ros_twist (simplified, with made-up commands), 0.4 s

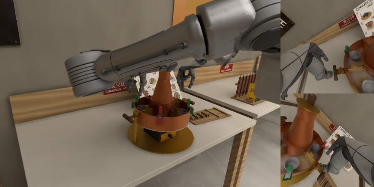R 595 -150 263, -1 0 -100, 95 33 0, 24, tips 14 23 134, 16 79 136, 7 47 80, -11 44 71. L 590 180 284, 0 0 -100, -95 -32 0, 24, tips 14 -23 134, 17 -79 135, 7 -47 80, -11 -44 71. Base. Camera -112 648 577, 77 -54 -34, -57 -82 3

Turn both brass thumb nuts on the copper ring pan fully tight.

right_twist: {linear: {x: 0.006, y: -0.029, z: -0.048}, angular: {x: 0.00, y: 0.00, z: -0.02}}
right_gripper: {position: 0.024}
right_thumb: {thumb_x: 0.000, thumb_y: 0.000, thumb_z: 0.000}
right_index: {index_x: 0.000, index_y: 0.000, index_z: 0.000}
right_middle: {middle_x: 0.000, middle_y: 0.000, middle_z: 0.000}
right_ring: {ring_x: 0.000, ring_y: 0.000, ring_z: 0.000}
left_twist: {linear: {x: 0.010, y: -0.026, z: -0.071}, angular: {x: 0.00, y: 0.00, z: -0.02}}
left_gripper: {position: 0.024}
left_thumb: {thumb_x: 0.000, thumb_y: 0.000, thumb_z: 0.000}
left_index: {index_x: 0.000, index_y: 0.000, index_z: 0.000}
left_middle: {middle_x: 0.000, middle_y: 0.000, middle_z: 0.000}
left_ring: {ring_x: 0.000, ring_y: 0.000, ring_z: 0.000}
cmd_vel: {linear: {x: 0.000, y: 0.000}, angular: {z: 0.000}}
